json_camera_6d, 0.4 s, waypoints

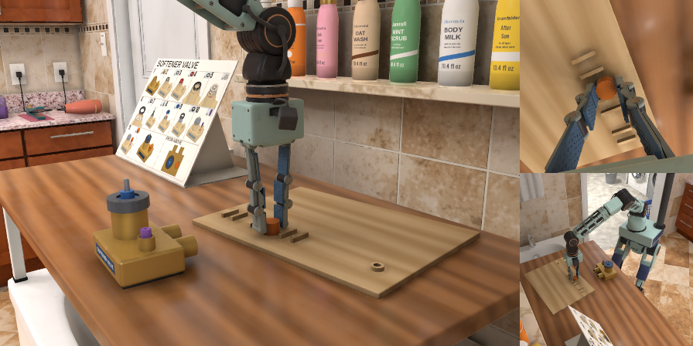R 16 67 792, 3 97 26, -83 17 -53, 28. Base. Camera 302, -2 -97 -25
{"arm": {"position": [0.016, 0.067, 0.792], "rotation": [0.559, 0.198, -0.805, -0.829, 0.165, -0.534], "gripper": 0.028}, "base": [0.000, 0.000, 0.000]}

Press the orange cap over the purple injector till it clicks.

{"arm": {"position": [-0.069, -0.004, 0.708], "rotation": [0.292, 0.240, -0.926, -0.956, 0.098, -0.276], "gripper": 0.019}, "base": [0.000, 0.000, 0.000]}
